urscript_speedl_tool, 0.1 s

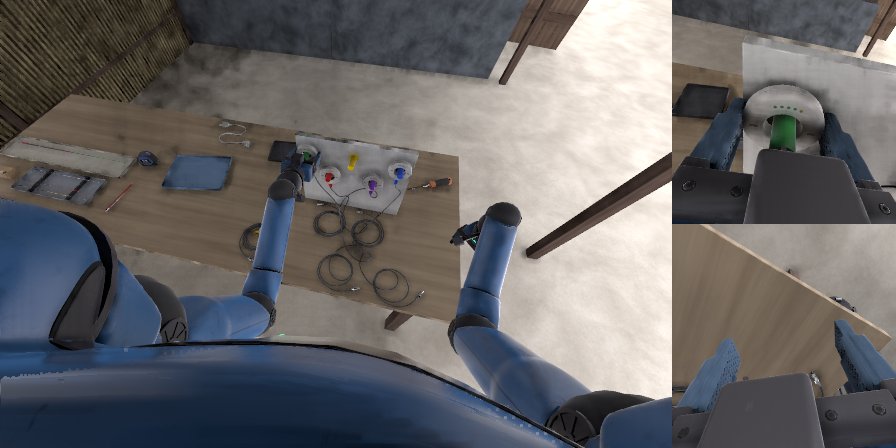R 431 776 354, 0 100 0, 45 0 -89, 94. L -99 620 643, 21 28 94, 98 0 -22, 73. Base. Camera 902, 0 86 51, 100 0 0

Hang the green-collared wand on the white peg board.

speedl(in_tool([0.000, 0.000, 0.000, 0.00, 0.00, 0.00]), a=5) # right
rq_move(0) # right
speedl(in_tool([0.001, -0.001, 0.004, 0.01, -0.01, 0.04]), a=5) # left
rq_move(0) # left
set_base([0.000, 0.000, 0.00])
